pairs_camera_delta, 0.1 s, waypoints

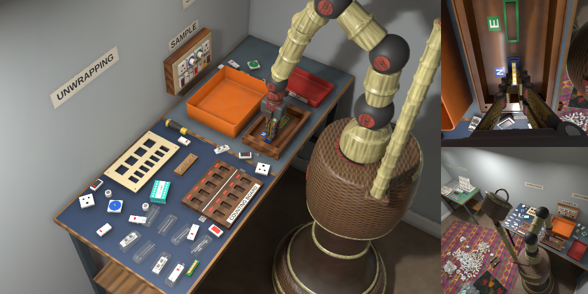R 203 -54 1968, 0 66 75, 83 42 -37, 10. Base. Camera 1474, 0 -66 -75

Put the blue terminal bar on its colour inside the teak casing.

position x=+0 y=+0 z=+0 rotation rx=+0.0 ry=-0.3 rz=-0.4 grip=+5 | base forward=+0 left=+0 turn_left=+0.0
